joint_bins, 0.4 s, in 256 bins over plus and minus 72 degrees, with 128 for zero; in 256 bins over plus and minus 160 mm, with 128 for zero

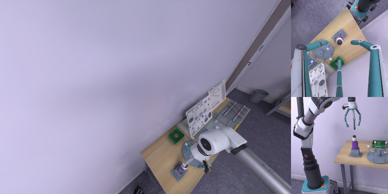R joints 150 35 -120 100 -51 87 142, 477 -93 284, 0 0 -100, -2 100 0, 89, tips 0 -51 200, 44 25 200, -44 25 199. Torso joints 222. Base. Camera 193 40 969, 61 40 -68, 55 -84 0

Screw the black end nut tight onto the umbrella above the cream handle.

129 127 129 126 129 130 127 131 128 128 128 128 128 128 128 128 128 128 128 128 128
